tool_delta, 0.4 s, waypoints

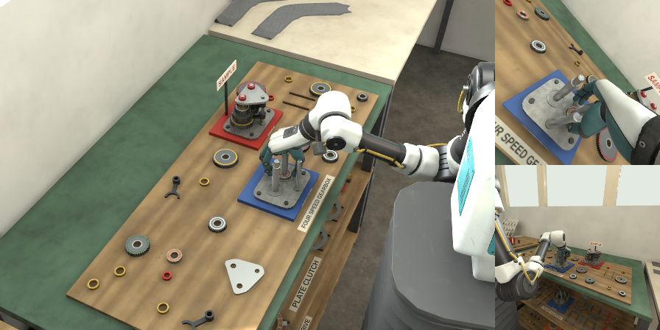R 92 1019 1010, 0 100 0, -98 0 19, 44, tips 15 17 124, 24 76 126, 6 76 125, -10 42 62, -22 40 56. Camera 1074, 0 70 71, 100 -1 0

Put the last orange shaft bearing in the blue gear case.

R505504395500501497499t500500500i500500500m500501499r500500503l500500504
